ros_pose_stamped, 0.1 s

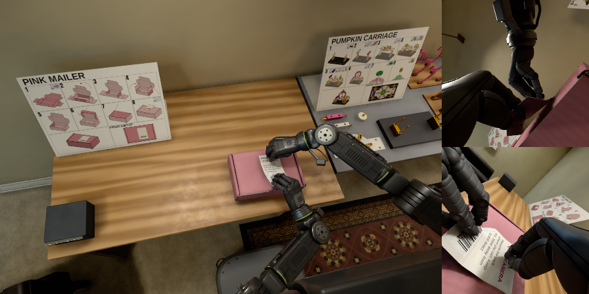R 478 -10 95, 3 25 -97, 12 96 26, 0, tips 10 37 101, 18 41 105, 3 41 105, -10 42 102, -23 43 92. L 403 -13 101, 79 37 -49, -53 1 -85, 0, tips 13 -34 104, 18 -42 106, 3 -44 105, -10 -40 101, -23 -40 92. Base. Camera 176 286 925, 41 -14 -90, -20 -98 6
right_pose: {position: {x: 0.4781, y: -0.0102, z: 0.0954}, orientation: {x: 0.059, y: 0.990, z: 0.129, w: 0.007}}
right_gripper: {position: 0.0000}
right_thumb: {thumb_x: 0.0105, thumb_y: 0.0367, thumb_z: 0.1011}
right_index: {index_x: 0.0183, index_y: 0.0410, index_z: 0.1052}
right_middle: {middle_x: 0.0027, middle_y: 0.0408, middle_z: 0.1053}
right_ring: {ring_x: -0.0103, ring_y: 0.0416, ring_z: 0.1023}
right_little: {little_x: -0.0233, little_y: 0.0435, little_z: 0.0920}
left_pose: {position: {x: 0.4033, y: -0.0128, z: 0.1015}, orientation: {x: -0.669, y: 0.544, z: -0.221, w: 0.456}}
left_gripper: {position: 0.0000}
left_thumb: {thumb_x: 0.0127, thumb_y: -0.0338, thumb_z: 0.1038}
left_index: {index_x: 0.0179, index_y: -0.0422, index_z: 0.1055}
left_middle: {middle_x: 0.0030, middle_y: -0.0444, middle_z: 0.1051}
left_ring: {ring_x: -0.0101, ring_y: -0.0397, ring_z: 0.1013}
left_little: {little_x: -0.0227, little_y: -0.0398, little_z: 0.0918}
base: {forward: 0.0000, left: 0.0000, turn_left: 0.000}

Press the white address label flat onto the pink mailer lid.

right_pose: {position: {x: 0.4774, y: -0.0099, z: 0.0797}, orientation: {x: 0.060, y: 0.990, z: 0.129, w: 0.007}}
right_gripper: {position: 0.0004}
right_thumb: {thumb_x: 0.0094, thumb_y: 0.0362, thumb_z: 0.1010}
right_index: {index_x: 0.0181, index_y: 0.0387, index_z: 0.1043}
right_middle: {middle_x: 0.0028, middle_y: 0.0402, middle_z: 0.1050}
right_ring: {ring_x: -0.0103, ring_y: 0.0417, ring_z: 0.1024}
right_little: {little_x: -0.0232, little_y: 0.0435, little_z: 0.0920}
left_pose: {position: {x: 0.4018, y: -0.0115, z: 0.0963}, orientation: {x: -0.670, y: 0.544, z: -0.219, w: 0.455}}
left_thumb: {thumb_x: 0.0127, thumb_y: -0.0358, thumb_z: 0.1038}
left_index: {index_x: 0.0179, index_y: -0.0412, index_z: 0.1055}
left_middle: {middle_x: 0.0030, middle_y: -0.0424, middle_z: 0.1051}
left_ring: {ring_x: -0.0101, ring_y: -0.0387, ring_z: 0.1013}
left_little: {little_x: -0.0226, little_y: -0.0397, little_z: 0.0918}
base: {forward: 0.0001, left: 0.0000, turn_left: 0.001}
